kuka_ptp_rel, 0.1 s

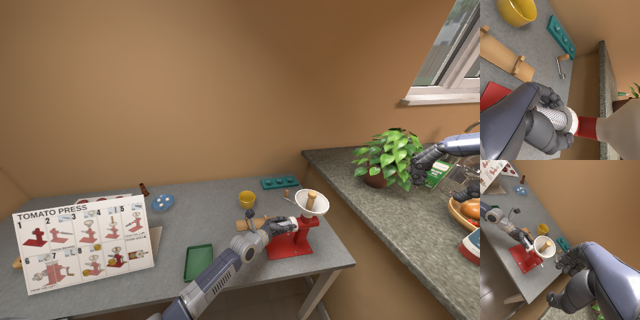R joints 80 100 -45 83 115 -102 -21, 403 -363 506, 0 0 -100, 76 65 0, 42, tips 15 18 124, 21 76 125, 4 75 126, -12 76 122, -28 78 109. L joints -1 21 -39 75 32 -20 99, 551 -150 155, 22 -97 3, -81 -17 56, 48, tips 15 -17 124, 21 -79 125, 3 -81 125, -12 -75 122, -27 -76 109. Torso joints 701. Base. Camera 122 8 723, 84 9 -54, 11 -99 0

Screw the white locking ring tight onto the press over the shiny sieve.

R: GRIP(42.2)
L: PTP_REL {A1 1.06, A2 0.51, A3 -3.55, A4 -4.35, A5 -2.89, A6 11.84, A7 -5.31}
L: GRIP(33.6)
